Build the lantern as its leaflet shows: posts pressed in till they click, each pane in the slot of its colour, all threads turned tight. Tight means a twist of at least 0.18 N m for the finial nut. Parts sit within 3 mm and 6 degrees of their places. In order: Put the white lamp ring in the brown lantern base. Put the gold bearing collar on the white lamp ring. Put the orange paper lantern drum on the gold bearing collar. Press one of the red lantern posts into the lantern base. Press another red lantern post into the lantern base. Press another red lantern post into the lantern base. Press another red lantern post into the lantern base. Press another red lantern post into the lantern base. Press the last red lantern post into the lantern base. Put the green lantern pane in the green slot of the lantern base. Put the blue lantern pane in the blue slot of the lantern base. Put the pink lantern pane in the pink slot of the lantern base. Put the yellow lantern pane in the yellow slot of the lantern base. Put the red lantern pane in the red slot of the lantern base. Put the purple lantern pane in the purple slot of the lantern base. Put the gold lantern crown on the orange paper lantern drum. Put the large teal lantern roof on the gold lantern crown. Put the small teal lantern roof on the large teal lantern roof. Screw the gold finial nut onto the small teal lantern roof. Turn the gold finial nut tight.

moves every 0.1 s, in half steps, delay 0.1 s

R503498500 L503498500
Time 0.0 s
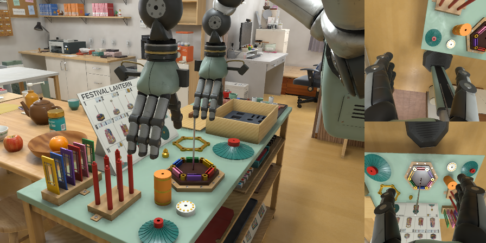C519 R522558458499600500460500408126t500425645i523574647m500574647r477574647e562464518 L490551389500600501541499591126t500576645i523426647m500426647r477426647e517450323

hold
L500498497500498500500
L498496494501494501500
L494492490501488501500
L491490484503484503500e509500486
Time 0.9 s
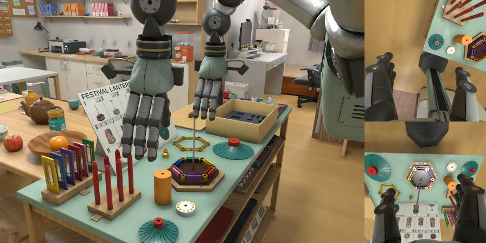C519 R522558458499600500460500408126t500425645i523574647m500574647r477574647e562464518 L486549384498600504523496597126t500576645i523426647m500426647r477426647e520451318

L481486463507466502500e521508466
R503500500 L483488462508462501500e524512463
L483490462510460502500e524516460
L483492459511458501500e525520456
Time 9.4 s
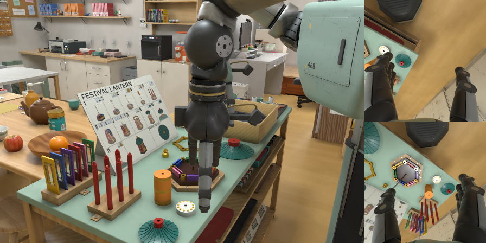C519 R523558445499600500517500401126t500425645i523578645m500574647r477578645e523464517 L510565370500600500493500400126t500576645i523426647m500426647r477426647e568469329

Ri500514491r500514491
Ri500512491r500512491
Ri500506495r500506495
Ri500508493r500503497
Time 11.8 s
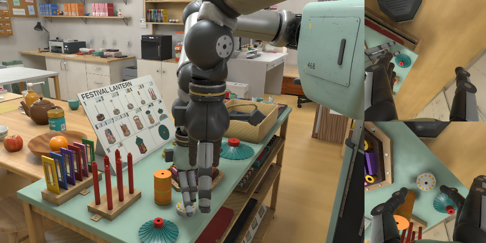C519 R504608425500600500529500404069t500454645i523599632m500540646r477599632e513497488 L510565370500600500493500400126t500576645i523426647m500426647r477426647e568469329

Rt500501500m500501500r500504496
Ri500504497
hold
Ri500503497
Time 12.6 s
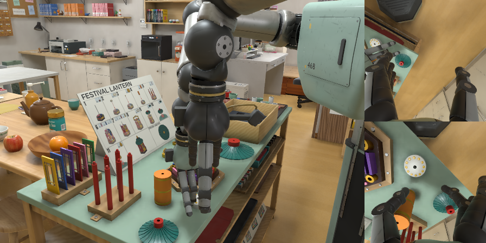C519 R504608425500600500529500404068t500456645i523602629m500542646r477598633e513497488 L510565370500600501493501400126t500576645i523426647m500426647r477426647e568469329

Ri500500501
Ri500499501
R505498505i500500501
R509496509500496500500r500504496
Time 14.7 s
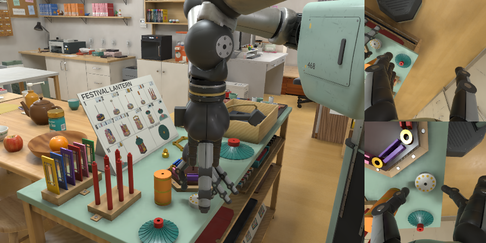C519 R512611433500600499588500452068t500456645i523602629m500542646r477600632e514491491 L510565370500600500493501400126t500576645i523426647m500426647r477426647e568469329

R502528502t500502500m500498500r500503497
R502516502t500505500m500495500e497526496
hold
R503498504t500505500m500495500r500501499
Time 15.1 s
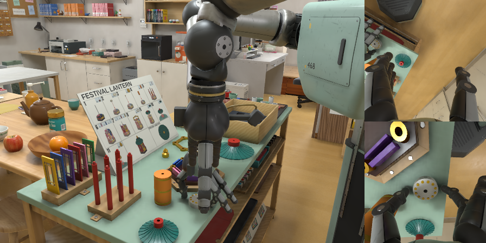C519 R512619433500600500588500452065t500457645i523602629m500540646r477601630e513497489 L510565370500600501493501400126t500576645i523426647m500426647r477426647e568469329

R503498504500500500500t500505500m500495500
Rt500505500m500495500
Rt500505500m500495500
Rt500505500m500495500
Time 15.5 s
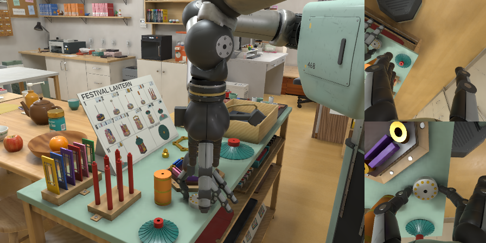C519 R512619433500600500588500452054t500463645i523602629m500535647r477602629e513497490 L510565370500600500493501400126t500576645i523426647m500426647r477426647e568469329

Rt500505500m500495500
Rm500495499
Rt500511498i500497502m500483496r500496504
Rt500518495i500494505m500473491r500494505
Rt500520494i500494505m500470490
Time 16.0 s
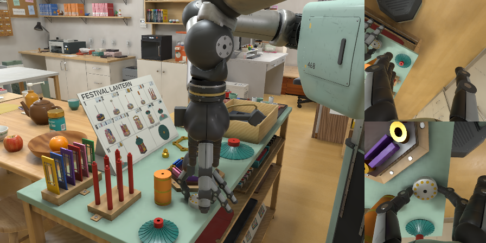C519 R512619433500600500588500452048t500466645i523602630m500532647r477602630e513497490 L510565370500600501493501400126t500576645i523426647m500426647r477426647e568469329

R502496502t500521494i500494505m500470490r500494505
R502490502i500494505r500494505
R500480502i500493505r500493505
R500468502i500493505
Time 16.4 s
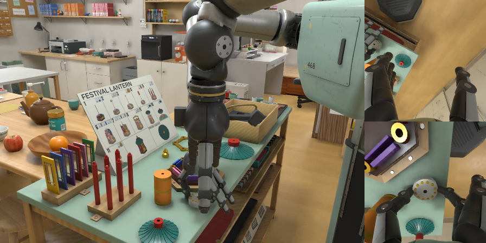C519 R512618433500600500588500452046t500467645i523594636m500531646r477594636e513496490 L510565370500600501493501400126t500576645i523426647m500426647r477426647e568469329

R501448508
R498430516500502500500i500496503r500495503
R492412531500504500500r500494503
R490400544500504500500i500499500r500494503e516428556
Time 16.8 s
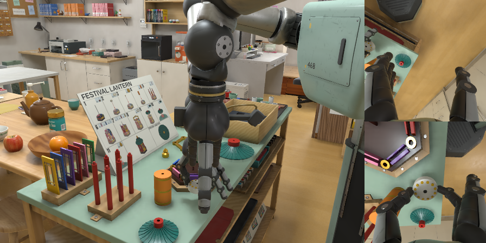C519 R512608435500600500588500452046t500467645i523588640m500531646r477589640e513489494 L510565370500600501493501400126t500576645i523426647m500426647r477426647e568469329

R489392550500504500500i500501499r500495502e525422561
R487384554500504500500r500495502e532424566
R486382555502506498500r500495502e536430570
R485384553502506498500e539436563
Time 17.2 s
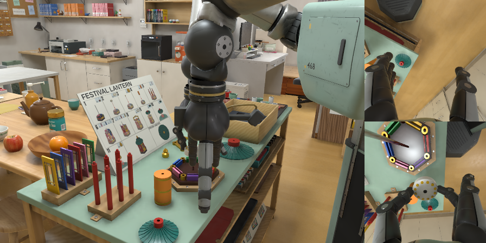C519 R508581446500600500586500449046t500467645i523584643m500531646r477581644e518472509 L510565370500600501493501400126t500576645i523426647m500426647r477426647e568469329

R487390550500504500500e543442559
R488396546500504500500e544450550
R492408544e540460541
R496426541502504500500e533470534
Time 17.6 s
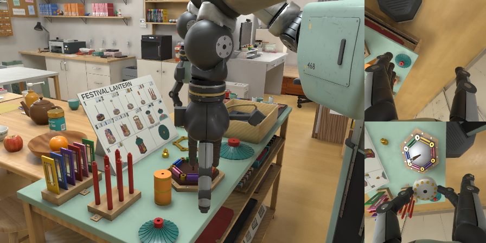C519 R505558457500600499584500446046t500467645i523584643m500531646r477578645e528459523 L510565370500600500493501400126t500576645i523426647m500426647r477426647e568469329

R503456538e522482529
R509480533e516492526
R507494523e508498515
R506498513
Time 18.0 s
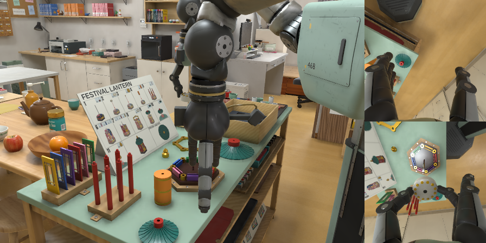C519 R505550465500600500583500445046t500467645i523584643m500531646r477578645e534455531 L510565370500600500493500400126t500576645i523426647m500426647r477426647e568469329

hold
hold
hold
hold
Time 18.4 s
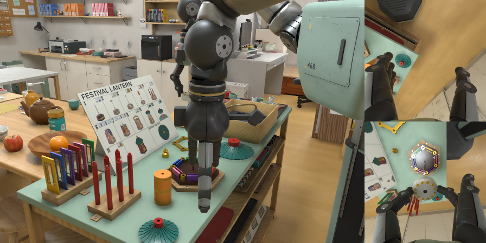C519 R506550466500600500583500445046t500467645i523584643m500531646r477578645e534455532 L510565370500600500493500400126t500576645i523426647m500426647r477426647e568469329

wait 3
R509500507
R517502518498500498500
R520502527
R523504531
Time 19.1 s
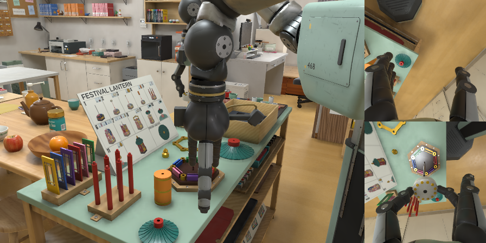C519 R507550467500600500583500444046t500467645i523584643m500531646r477578645e535455534 L510565370500600501493501400126t500576645i523426647m500426647r477426647e568469329

R517508522
R509512509
R504514501
R502512500
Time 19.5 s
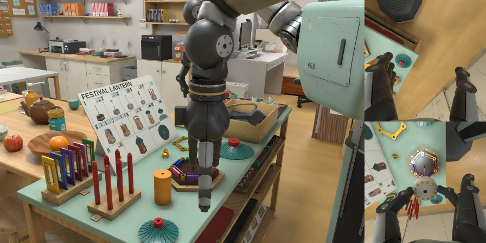C519 R510552472500600499583499445046t500467645i523584643m500531646r477578645e536457539 L510565371500600500493500400126t500576645i523426647m500426647r477426647e568469329

R502508500
R502502502
hold
hold
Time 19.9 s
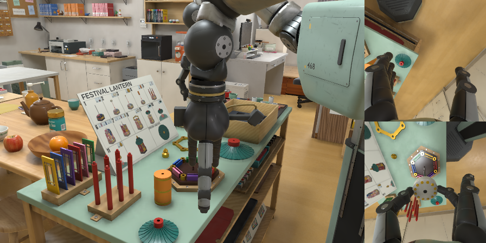C519 R510554472501600499583499445046t500467645i523584643m500531646r477578645e535458539 L510565370500600500493500400126t500576645i523426647m500426647r477426647e568469329

R502488500
R502480500
R500486502
R498496502
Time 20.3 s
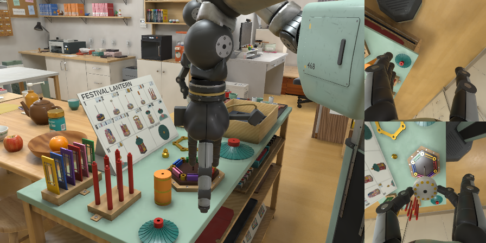C519 R510552472501600499583499444046t500467645i523584643m500531646r477578645e536457539 L510565370500600500493500400126t500576645i523426647m500426647r477426647e568469329

R498504502
R500508502
R502510502
R502508502
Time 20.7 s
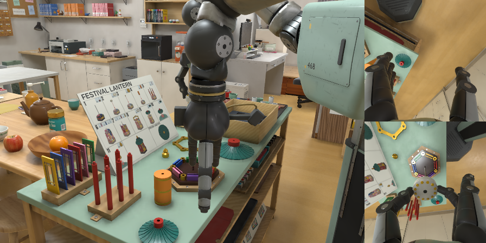C519 R509553472501600499583499444046t500467645i523584643m500531646r477578645e536457539 L510565370500600500493500400126t500576645i523426647m500426647r477426647e568469329

R502506502
hold
hold
hold
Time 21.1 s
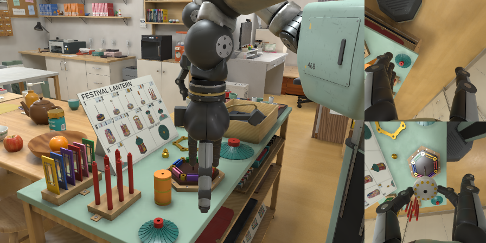C519 R509554472501600499583499444046t500468645i523584643m500531646r477578645e535458539 L510565370500600500493500400126t500576645i523426647m500426647r477426647e568469329

R502490502e503490493
R502482502
R506486499
R510496497
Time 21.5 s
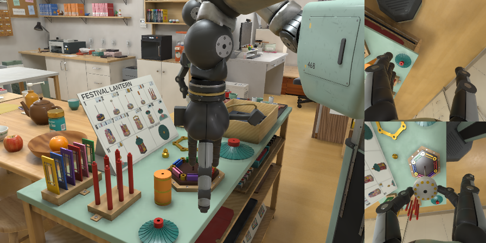C519 R509552472501600499583499444046t500468645i523584643m500531646r477578645e536456539 L510565370500600500493500400126t500576645i523426647m500426647r477426647e567469329

R510502497
R506506499
R502508502
R502510502
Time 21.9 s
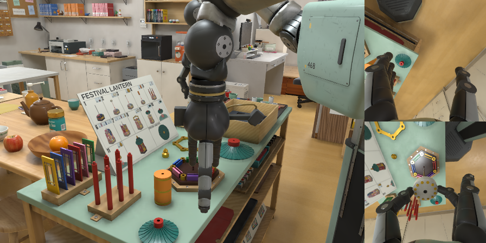C519 R511553471500600499583499444046t500468645i523584643m500531646r477578645e536456539 L510565370500600500493500400126t500576645i523426647m500426647r477426647e567469329

hold
hold
R502500502
R502490502
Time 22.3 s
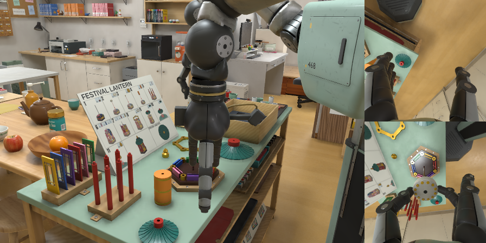C519 R511553471500600499583500444046t500468644i523584643m500531646r477578645e536457539 L510565370500600500493500400126t500576645i523426647m500426647r477426647e567469329

R498492500
R496496499
R498502498
R502506500
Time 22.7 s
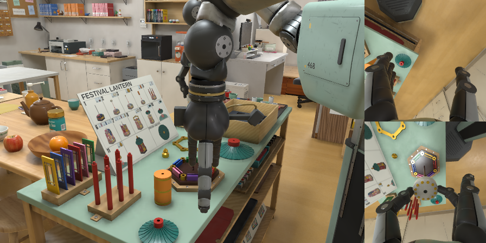C519 R510552471501600499583499444046t500468644i523584643m500531646r477578645e536456539 L510565370500600500493500400126t500576645i523426647m500426647r477426647e567469329

R502510502
R502510502
hold
hold
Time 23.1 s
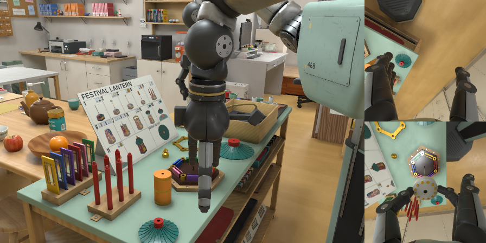C519 R510554471501600499583499444046t500468644i523584643m500531646r477578645e535457538 L510565370500600500493500400126t500576645i523426647m500426647r477426647e567469329

hold
R502488500
R502480500
R505486503
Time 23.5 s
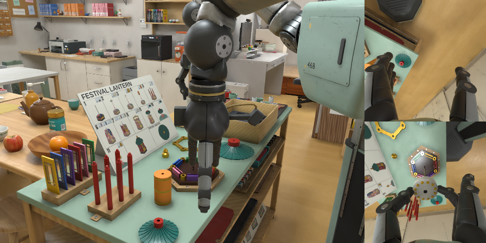C519 R510553471501600499583499444046t500468644i523584643m500531646r477578645e535457538 L510565370500600500493500400126t500576645i523426647m500426647r477426647e567469329

R507496509
R505504509
R503508504
R502510500
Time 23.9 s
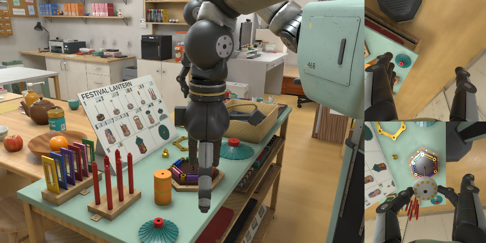C519 R510552472501600499583499445046t500468644i523584643m500531646r477578645e536457540 L510565370500600500493500400126t500576645i523426647m500426647r477426647e567469329

R502508500
R502508500
hold
hold
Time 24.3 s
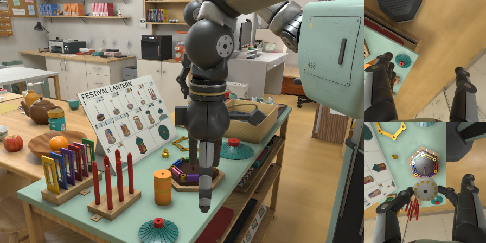C519 R510553472500600499583500444046t500468644i523584643m500531646r477578645e536457540 L510565370500600500493500400126t500576645i523426647m500426647r477426647e567469329

R502498500
R502490500
R498492498
R495496495
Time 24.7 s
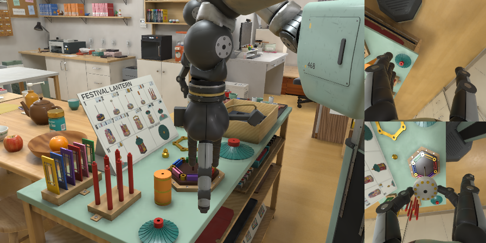C519 R510552472501600499583499445046t500468644i523584643m500531646r477578645e536457540 L510565370500600500493500400126t500576645i523426647m500426647r477426647e567469329

R497502496e496496486
R502506498
R502508500
R502510502
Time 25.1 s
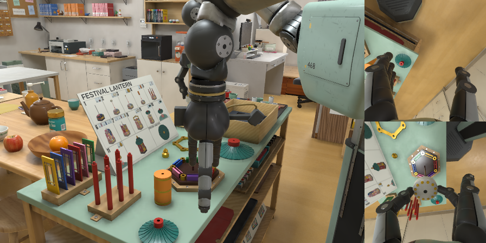C519 R509553471501600499583499445046t500468644i523584643m500531646r477578645e536456538 L510565370500600500493500400126t500576645i523426647m500426647r477426647e568469329

hold
hold
hold
R502488500
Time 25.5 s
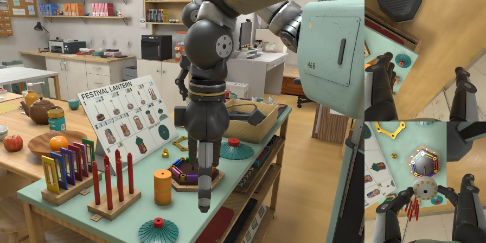C519 R509554471501600499583499444046t500468644i523584643m500531646r477578645e535457538 L510565370500600500493500400126t500576645i523426647m500426647r477426647e567469329

R502480502
R508486503
R515498504
R511504505
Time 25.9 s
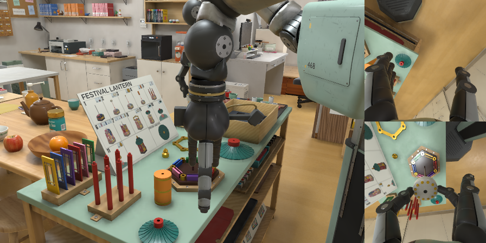C519 R510552472501600499583499444046t500468644i523584643m500531646r477578645e536456539 L510565370500600500493500400126t500576645i523426647m500426647r477426647e567469329

R505506503
R502508502
R502510500
hold
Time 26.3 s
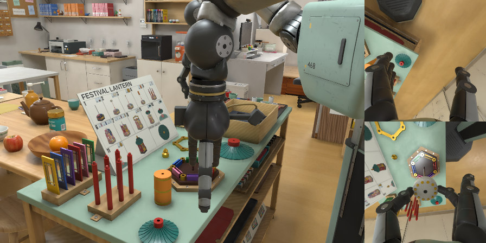C519 R511553472500600499583499444046t500468644i523584643m500531646r477578645e536457540 L510565370500600500493500400126t500576645i523426647m500426647r477426647e567469329

hold
R502498500
R502490500
R499492496
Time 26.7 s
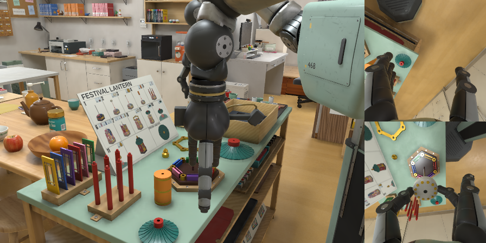C519 R511552472500600499583499444046t500468644i523584643m500531646r477578645e536457540 L510565370500600500493500400126t500576645i523426647m500426647r477426647e567469329

R499496492
R501502494
R502506500
R502510502
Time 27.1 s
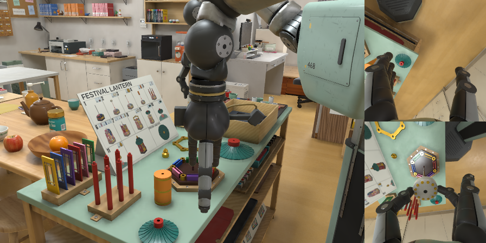C519 R510552471501600499583499444046t500468644i523584643m500531646r477578645e536457538 L510565370500600500493500400126t500576645i523426647m500426647r477426647e568469329

R502510502
hold
hold
R502498502
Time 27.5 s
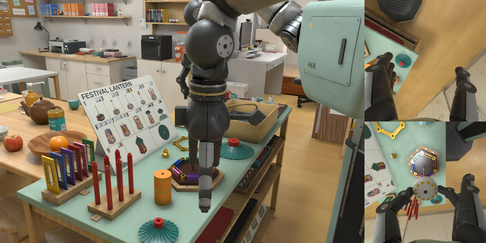C519 R510553471500600499583500444046t500468644i523584643m500531646r477578645e535457538 L510565370500600500493500400126t500576645i523426647m500426647r477426647e567469329

R503490504
R501492508
R500496512
R501502510
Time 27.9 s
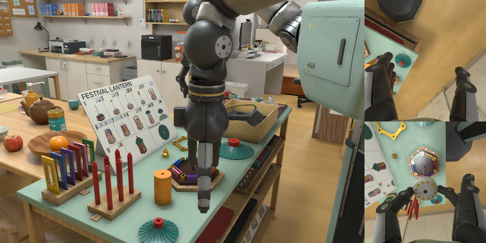C519 R510552472501600499583499445046t500468644i523584643m500531646r477578645e536457539 L510565370500600500493500400126t500576645i523426647m500426647r477426647e567469329

R501506504e497500494
R502510500e497500492
R502508500
R502508502
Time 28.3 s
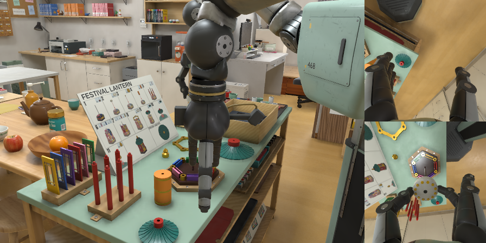C519 R510553472500600499583499444046t500468644i523584643m500531646r477578645e536457539 L510565370500600500493500400126t500576645i523426647m500426647r477426647e567469329

hold
hold
R502498500
R502490500
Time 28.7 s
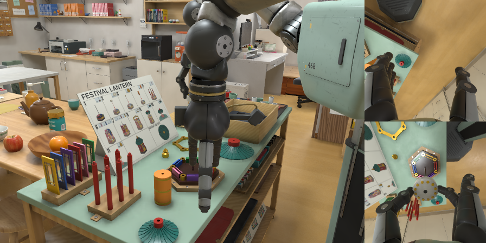C519 R510553473500600499583499445046t500468644i523584643m500531646r477578645e536457540 L510565370500600500493500400126t500576645i523426647m500426647r477426647e567469329

R502492498
R501496494
R501504496
R502508500
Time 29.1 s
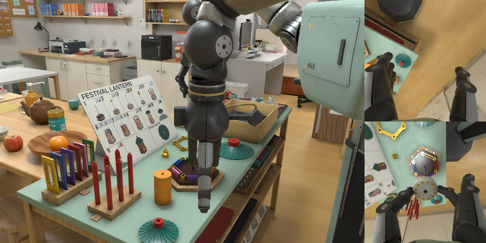C519 R509552472501600499583499445046t500468644i523585643m500531646r477578645e536456539 L510565370500600500493500400126t500576645i523426647m500426647r477426647e568469329

R502508502
R502508502
hold
hold
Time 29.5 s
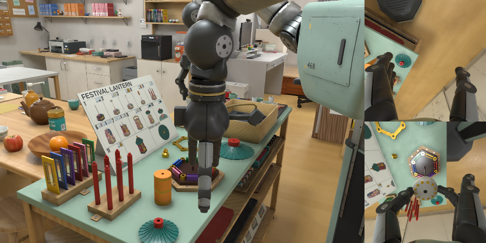C519 R509554472501600499583499445046t500468644i523585643m500531646r477578645e535457539 L510565370500600500493500400126t500576645i523426647m500426647r477426647e568469329

hold
R504506499
R504516501498498500500
R503534504487498510500
R503550506475500520500
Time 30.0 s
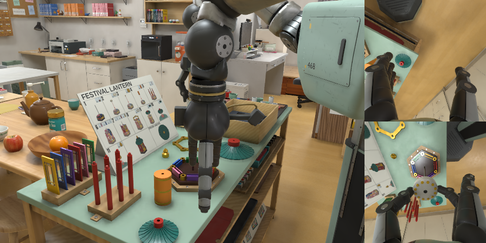C519 R510555471501600499583499445046t500468644i523585643m500531646r477578645e535458539 L510565370500600500493500400126t500576645i523426647m500426647r477426647e568469329

R507558509460500528500
R509558509450500533500
R509568505454500531500
R507578503467500523500e536626584
